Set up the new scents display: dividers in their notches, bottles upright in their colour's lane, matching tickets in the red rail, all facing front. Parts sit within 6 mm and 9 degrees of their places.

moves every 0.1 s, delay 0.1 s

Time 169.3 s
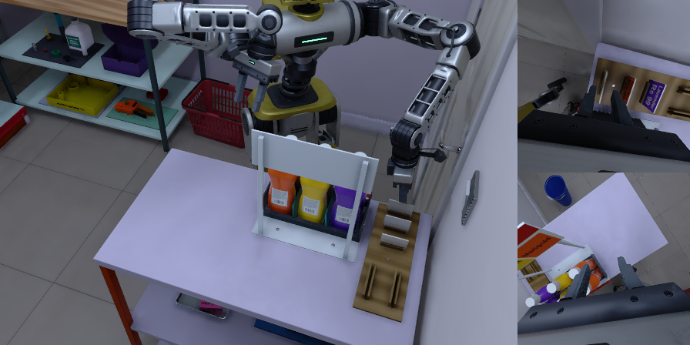C546 R491692494475593473424499565050e433643514 L600757475517598495467500406027e628669529

L501520499499501500500
L500517500e503517499
L500511500e504516500
L501506500e501506500
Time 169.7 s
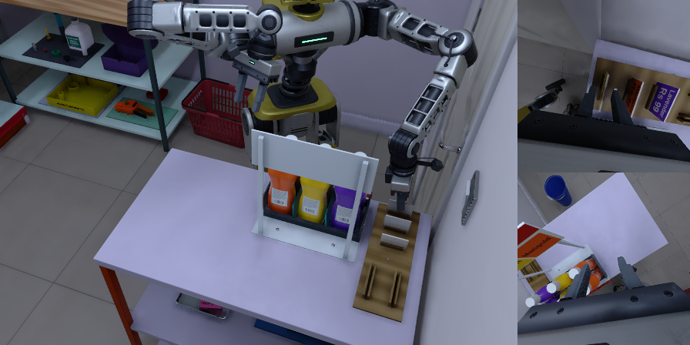C546 R491692494475593473424499565050e433643514 L600764475516598494466500406027e629673529

Le500501500
hold
L500499500500500500472
hold
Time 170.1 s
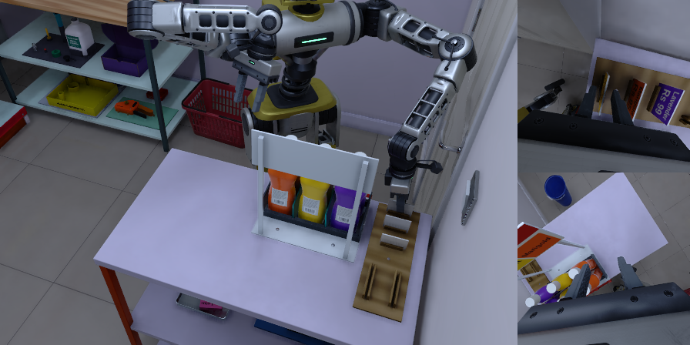C546 R491692494475593473424499565050e433643514 L601765475516598494466500406027e629675529

hold
hold
hold
hold
L500493500
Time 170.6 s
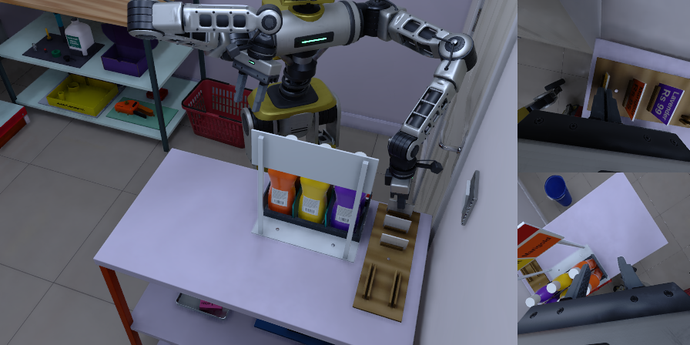C546 R492692494475593473424499565050e433643514 L601765475517598494466500406002e629675529

L500485500
L498476503500500499500
L495470509500499498500
L487471521499499495500
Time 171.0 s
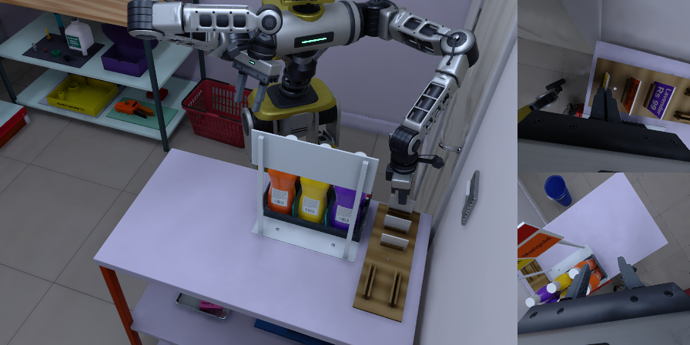C546 R492692494475593473424499565050e433643514 L600759476517598494466500406002e630672530

L480478533498499492500
L475487538498498493500
L471493538498498496500
L466498536498500500500e488489495
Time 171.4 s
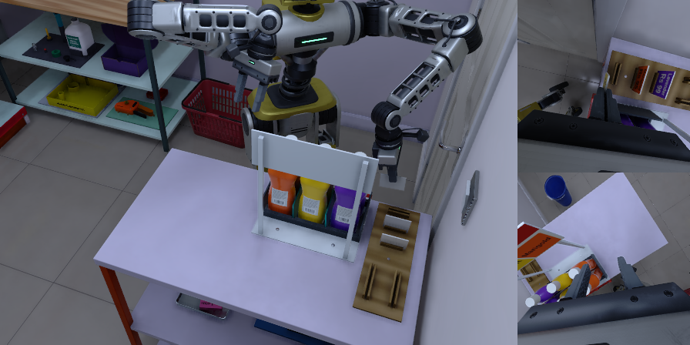C546 R491692494475593473424499565050e433643514 L592749488526596491468500405002e629662532

L461501532497501505500e488494494
L456504525497501509500e488501492
L452506517498501510500
L450508511499501507500
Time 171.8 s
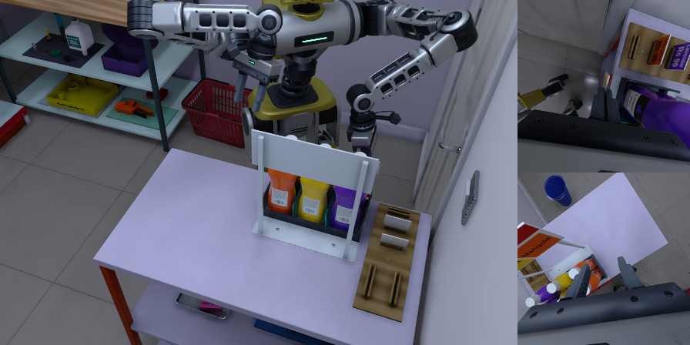C546 R491692494475593473424499566050e433643514 L576749502521597486468494406002e623659529

L451511507500501504500
L458519504500501502500
L469526503
R500500500 L484525502
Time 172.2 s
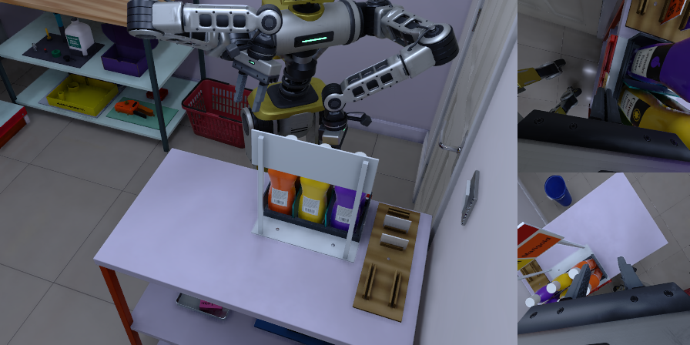C546 R491692494475593473424499566050e433643514 L555755505514598485467491406002e610665521

L495520500e491510496
Re500499502 L500512500
L500505500
hold
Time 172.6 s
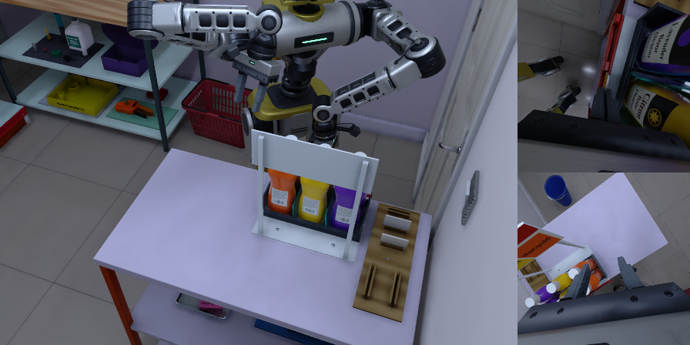C546 R491692494475593473424499565050e433643514 L551763506513598485467490406002e604671518

hold
hold
hold
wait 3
L500503499
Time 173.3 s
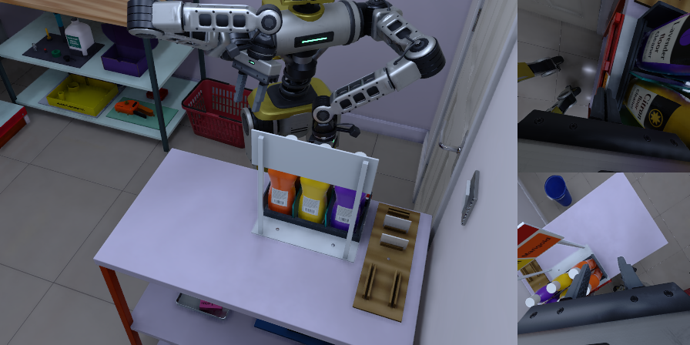C546 R491692494475593473424499565050e433643514 L551764506513598485467490406002e604671518

L500507499
L500509500
L500509499
L499508498
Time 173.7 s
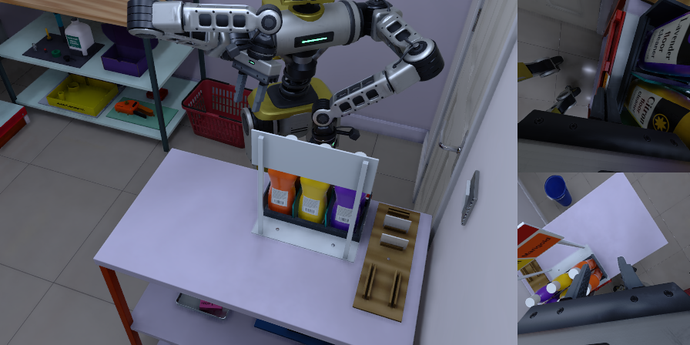C546 R491692494475593473424499565050e433643514 L551767506513598485467490406002e603673518

L499508497
L499508498
L499509499
L499510499
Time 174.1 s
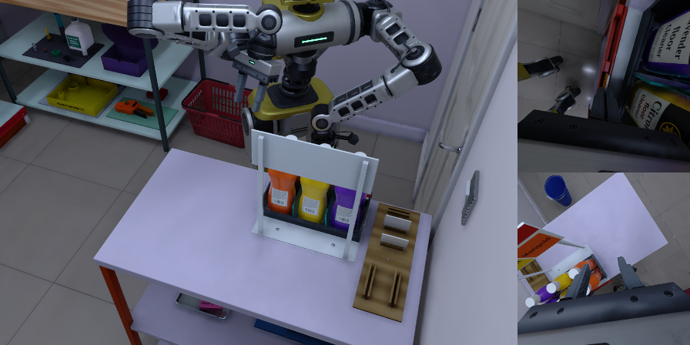C546 R491692494475593473424499565050e433643514 L550771505513598485467491406002e602676517

L500509499e503512500
hold
L500501499
hold
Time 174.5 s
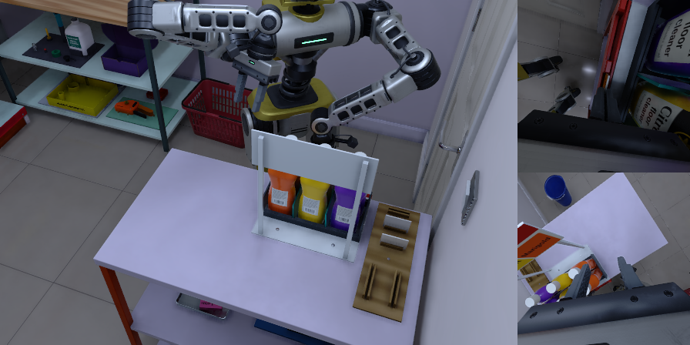C546 R491692494475593473424499565050e433643514 L550773505513598486467491406002e603679517

hold
L500500499500501500514
hold
hold
hold
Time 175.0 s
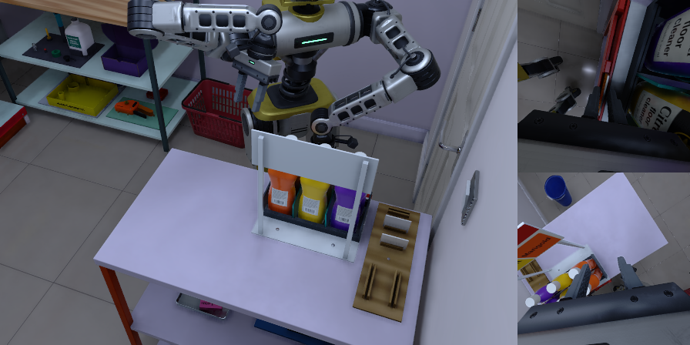C546 R491692494475593473424499565050e433643514 L550773505513598486466491407016e603679517

hold
hold
L500493501
L501483502500500500512
L507470504499500500500
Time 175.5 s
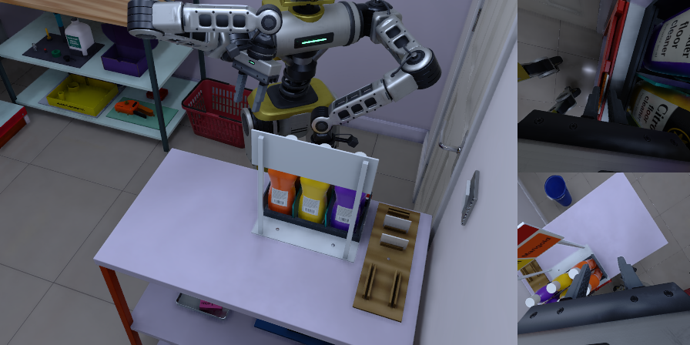C546 R491692494475593473424499565050e433643514 L550770505513598485466491407018e604677517

L515461505498500500500
L526461505498500499500
L535464503498500498500e533469519
L540468496499499498500e535472523
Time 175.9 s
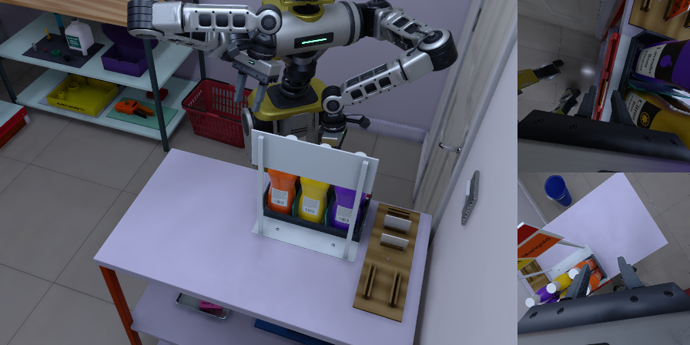C546 R491692494475593473424499565050e433643514 L559755507514597483466488407028e612668521

L541471487501499498500
L537475477503499498500
L533478468505500499500
L529482462507500500500
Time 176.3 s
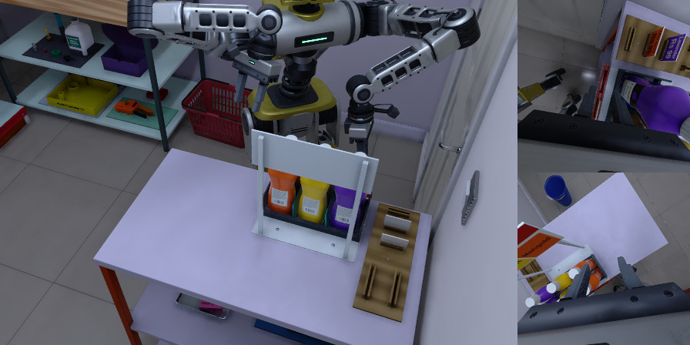C546 R491692494475593473424499565050e433643514 L576743500517597485466491406028e626658531

L525487458507499500500
L523493456506499502500
L521498455506500504500
L520506455505500506500
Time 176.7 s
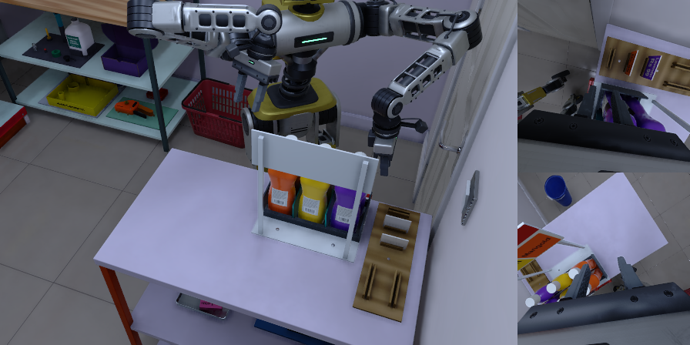C546 R491692494475593473424499565050e433643514 L587738481514599495468500405028e629661532

L518514456503500507500
L515525462501501508500
L512533471500501507500
L507532483499500504500
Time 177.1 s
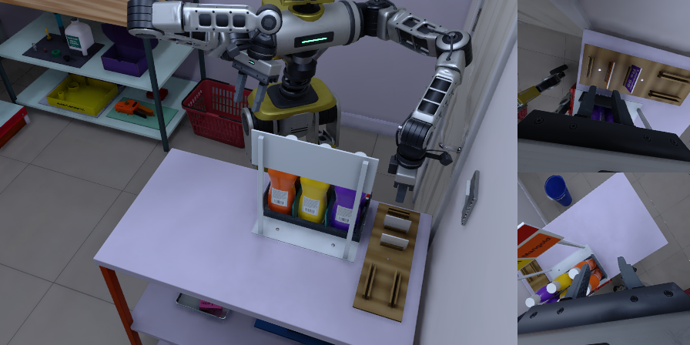C546 R491692494475593473424499565050e433643514 L594745464503600501467502406028e625671527

L502525493
L500514498499500500500
L499506500
hold
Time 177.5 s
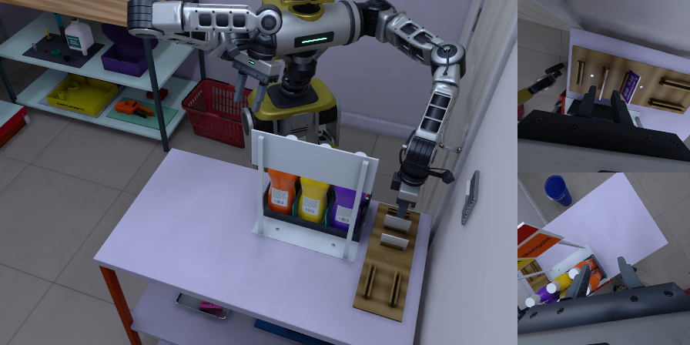C546 R491692494475593473424499565050e433643514 L596754461500600500467500406028e623679524

hold
hold
L500506500
L500513500500501500500
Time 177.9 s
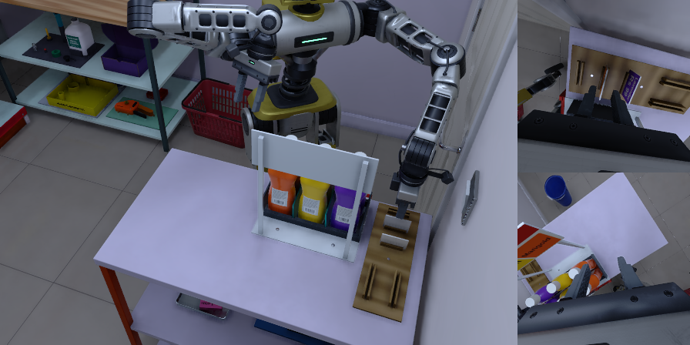C546 R491692494475593473424499565050e433643514 L595755461500600500467500406028e623679524

L499519501
L500521500
L500518500
L500512500
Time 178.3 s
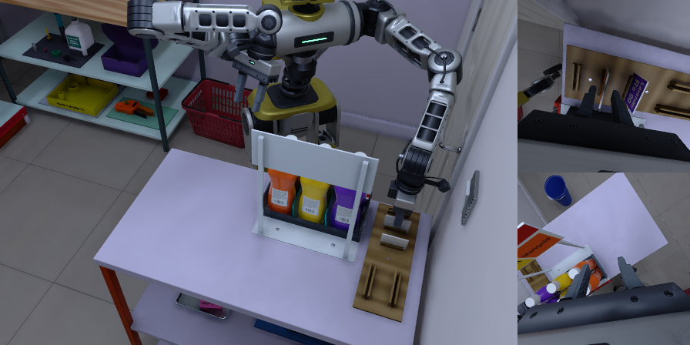C546 R491692494475593473424499565050e433643514 L595764461500600500466500406028e621685524

L500506500
hold
hold
L500500500500500500472
hold
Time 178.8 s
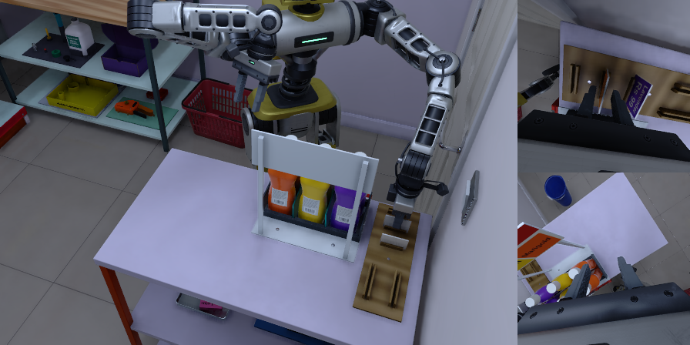C546 R491692494475593473424499565050e433643514 L595765461500600500466500406028e621686523

hold
hold
hold
hold
L500491500
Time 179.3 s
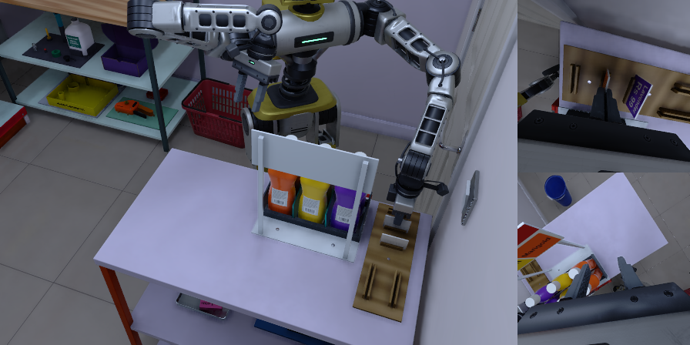C546 R491692494475593473424499565050e433643514 L595765461500600500466500406002e621686523

L500482501
L500473507499500498500e508476505
L499468517499499495500e511470507
L497471531499499490500e513468511
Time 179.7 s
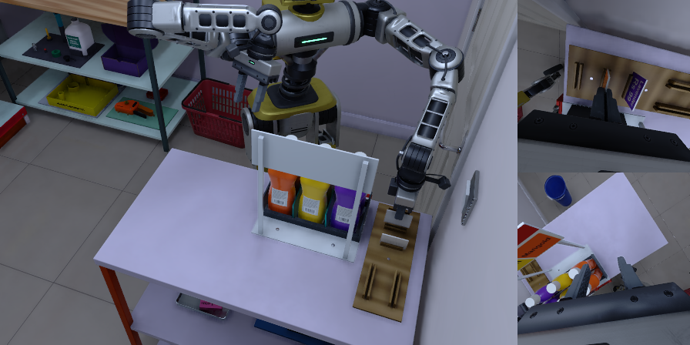C546 R491692494475593473424499565050e433643514 L595758462502600499466500406002e623680525

L495480544498499487500e512467513
L493489551497499486500
L491495552496500487500
L485502549494502490500
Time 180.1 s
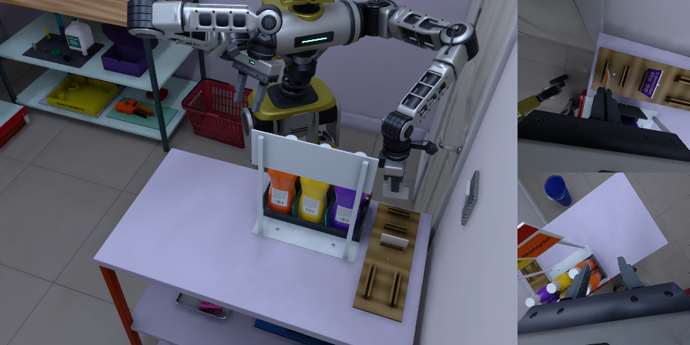C546 R491692494475593473424499565050e433643514 L593749479519598495468502405002e628666530

L478508545493504494500
L467511537494506500500
L457512529495506505500
L450510522498504508500e478507485
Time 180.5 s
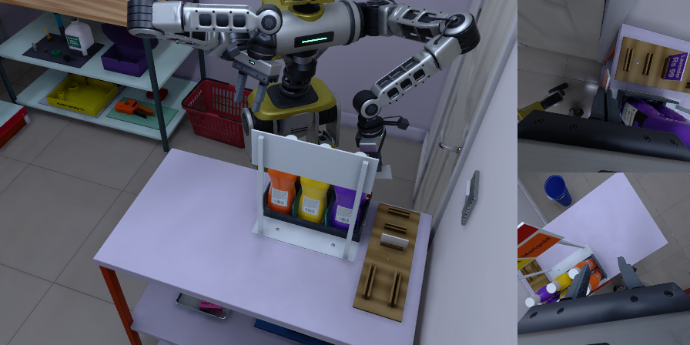C546 R491692494475593473424499565050e433643514 L581752500526595483461494408002e624662528

L446506517500502510500e475508484
L445502514502500510500e475508485
L444500513503499510500
L444500512504499509500
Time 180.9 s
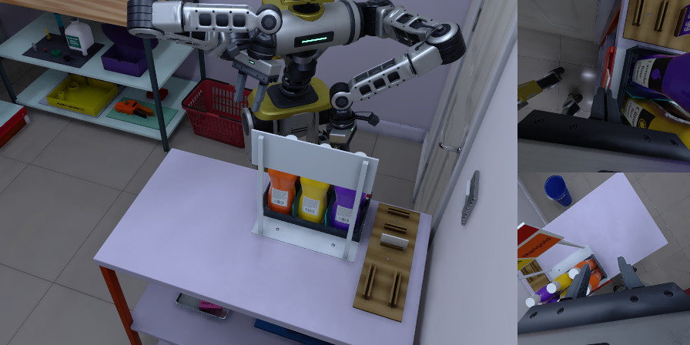C546 R491692494475593473424499565050e433642514 L560754507514597482460489409002e615665523

L445502512505498509500
L448508511505497509500
L454514510504497508500
L471519506502499505500
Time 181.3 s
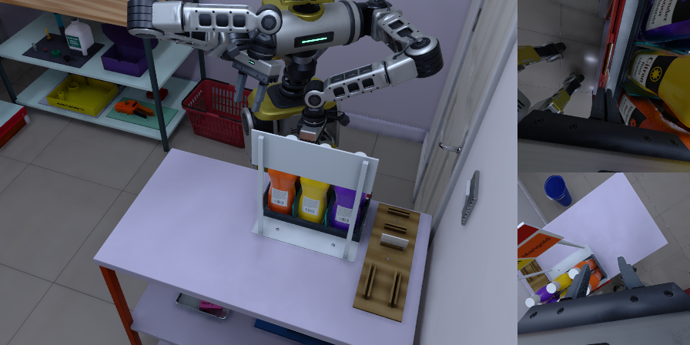C546 R491692494475593473424499565050e433643514 L536756512501599489465490407002e602672517

L488521502
L498515500500500501500
L500507500
hold
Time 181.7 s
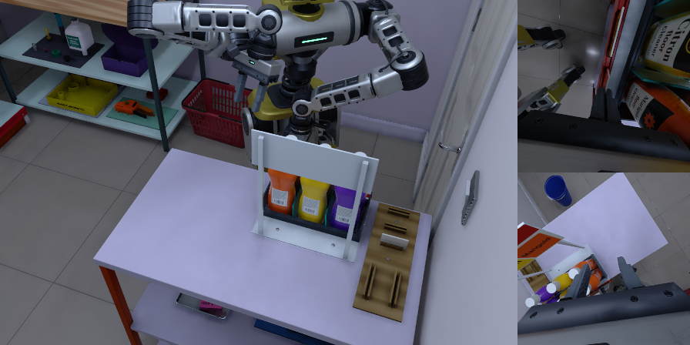C546 R491692494475593473424499565050e433643514 L528763514496600491466490406002e596679516

hold
hold
L500503500
L500507500
L500509500e497504499
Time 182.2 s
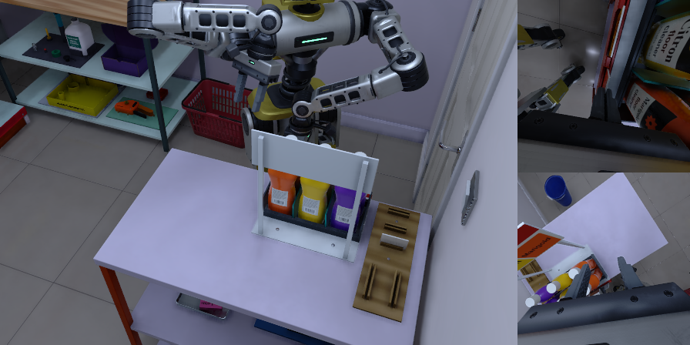C546 R491692494475593473424499565050e433643514 L528764514497600491466490406002e596680516

Re500499501 L500509499e496502500
L499509497
L499508497
L499507498
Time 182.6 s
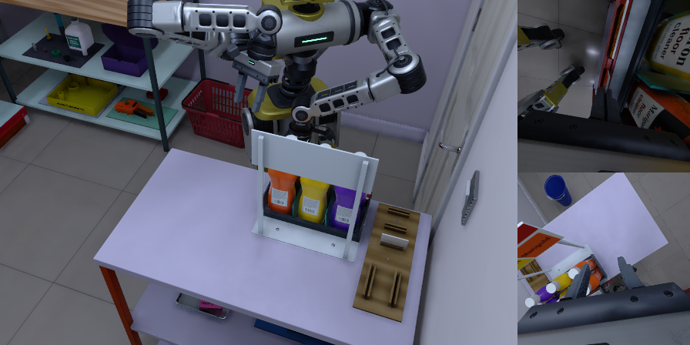C546 R491692494475593473424499565050e433643514 L528769513497600491466490406002e594681515

L500509499
L500510499500500500500
L500509499e501513501
Re500500500
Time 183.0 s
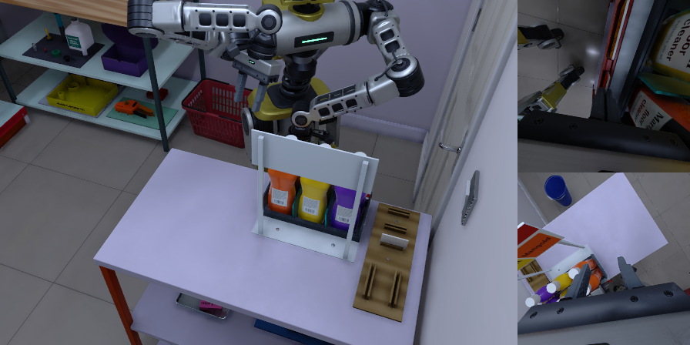C546 R491692494475593473424499565050e433642514 L528772513497600491466491406002e594684515

hold
L500500499
hold
L500500499500500500514
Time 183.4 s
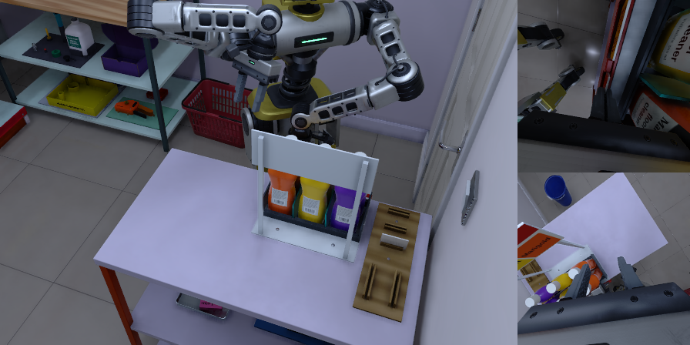C546 R491692494475593473424499565050e433642514 L528773513497600491466491406002e594687515

hold
hold
hold
hold
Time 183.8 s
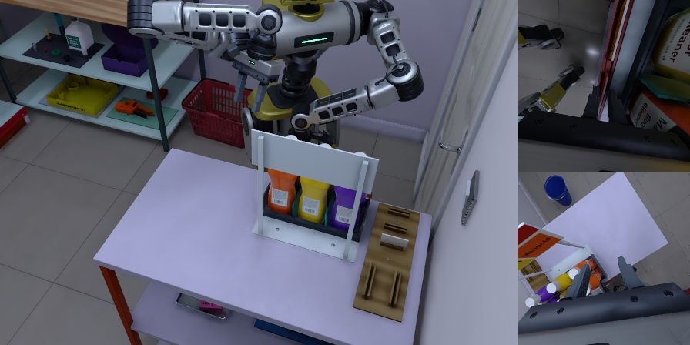C546 R491692494475593473424499565050e433642514 L528773513497600491466491406016e594687515

hold
L500492501
L502482502
Re499500500 L511470503499500499500e511476501
L523463503499500497500
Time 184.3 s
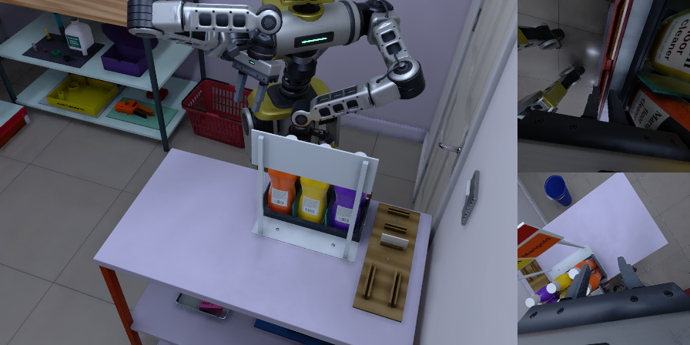C546 R491692494475593473424499565050e433642514 L529768513497600491466491406016e597681516

L536465501500500495500
L545471499500501493518
L550474495500501493500
L550476492501500493500
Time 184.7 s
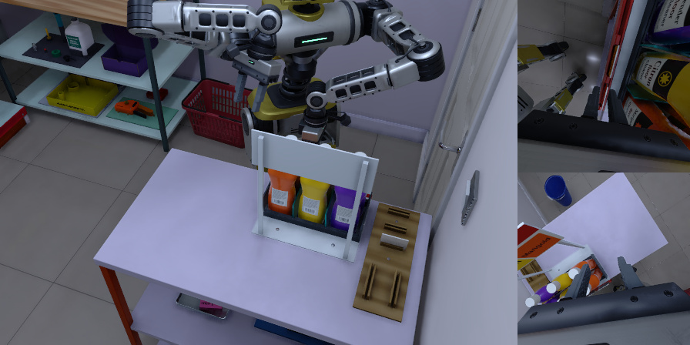C546 R491692494475593473424499565050e433642514 L543755514504599490465492407028e607672519

L549477486501499493500
L547477481502499494500e528481520
L543477474503499494500
L539478469503499495500
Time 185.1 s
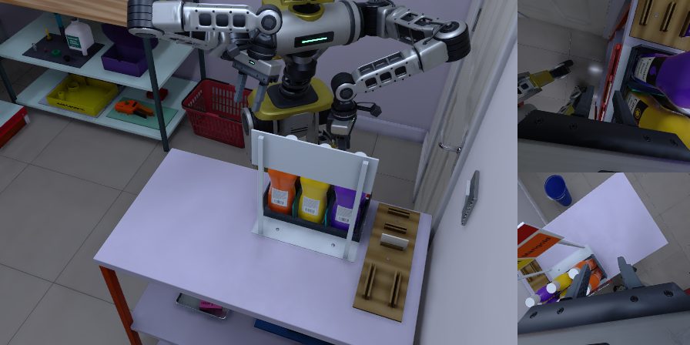C546 R491692494475593473424499565050e433642514 L564744508513599492465497406034e623663527

L536481463503499496500
L532485458502499496500
L526491454501499497500
L521496451
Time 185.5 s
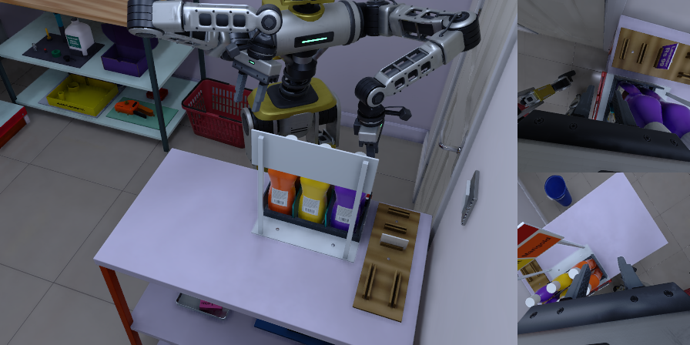C546 R491692494475593473424499565050e433642514 L580736492519598496467503406034e628661531

L516503448500500500500
L512509447
L508516447498501501500
L505521449
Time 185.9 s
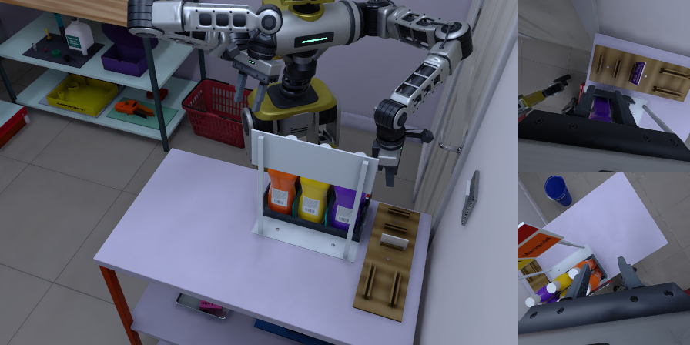C546 R491692494475593473424499565050e433642514 L588736470520598498467505406034e621666526

L503527454497501502500
L501531460
L500530473498500501500
L499527487
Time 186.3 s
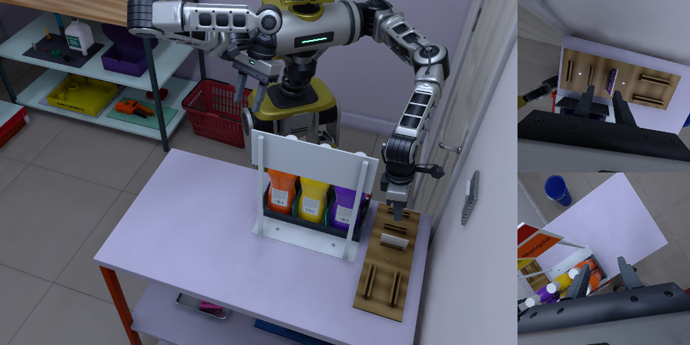C546 R491692494475593473424499565050e433642514 L591748449517598496466502406034e605682517

L499518495
L499508498
hold
L499501500
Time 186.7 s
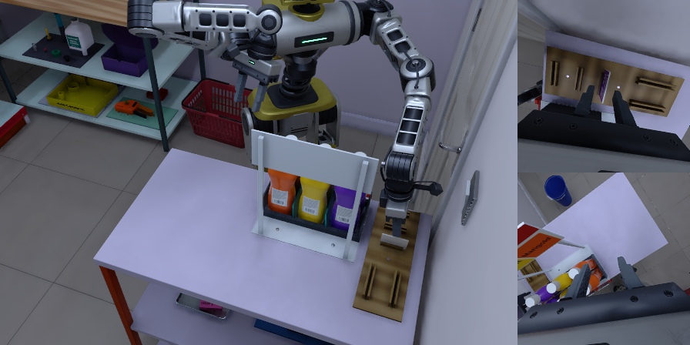C546 R491692494475593473424499565050e433642514 L591754446517598495466501406034e602685517

hold
hold
L501506500
L501513501
